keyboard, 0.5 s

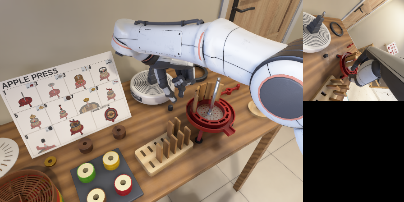R 92 510 567, 26 93 -26, 75 -2 66, 4, tips 21 48 177, 23 85 178, 9 62 105, -14 57 94, -30 56 84. Base. Camera 711, 0 69 72, 100 0 0

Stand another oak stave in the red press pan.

> a17 f45 s50 e5 x1
